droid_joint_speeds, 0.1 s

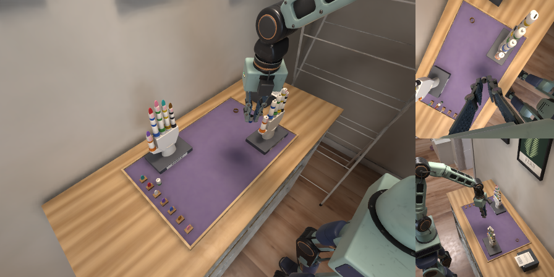R joints -28 15 -32 117 5 45 39, 461 -20 226, 9 -8 -99, -70 -71 -1, 14. Torso joints 442. Base. Camera 219 416 658, 47 -47 -75, -71 -71 0

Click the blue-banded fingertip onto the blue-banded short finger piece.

[0.14, -0.03, -0.32, -0.24, -0.10, 0.40, 0.61, 1.00, 0.000, 0.000, 0.000, 0.00]
